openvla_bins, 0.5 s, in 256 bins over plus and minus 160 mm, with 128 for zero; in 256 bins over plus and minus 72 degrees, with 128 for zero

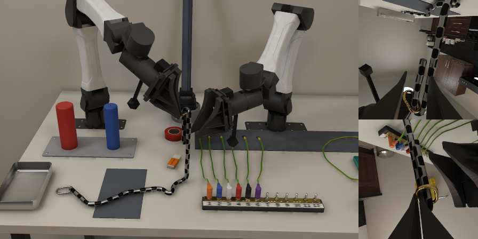R -6 -13 1094, 75 65 -8, 46 -45 77, 4. L 47 35 1151, -89 33 -31, 43 40 -81, 32. Camera 710, 1 -88 -48

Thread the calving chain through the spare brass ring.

128 128 128 128 128 128 0 128 128 128 128 128 128 109
